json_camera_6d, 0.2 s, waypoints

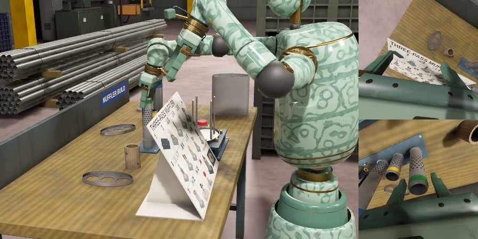R -126 -64 1726, -23 91 35, -35 26 -90, 57. L -25 -138 1261, -51 84 20, -8 -27 96, 110. Base. Camera 602, -1 -96 -28
{"right": {"position": [-0.126, -0.064, 1.726], "rotation": [0.907, 0.330, -0.263, -0.355, 0.260, -0.898], "gripper": 0.057}, "left": {"position": [-0.025, -0.138, 1.261], "rotation": [-0.856, -0.474, -0.204, -0.078, -0.272, 0.959], "gripper": 0.110}, "base": [0.000, 0.000, 0.000]}

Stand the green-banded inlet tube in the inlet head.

{"right": {"position": [-0.125, -0.064, 1.726], "rotation": [0.907, 0.331, -0.262, -0.354, 0.260, -0.898], "gripper": 0.033}, "left": {"position": [-0.025, -0.138, 1.261], "rotation": [-0.856, -0.474, -0.204, -0.078, -0.272, 0.959], "gripper": 0.110}, "base": [0.000, 0.000, 0.000]}
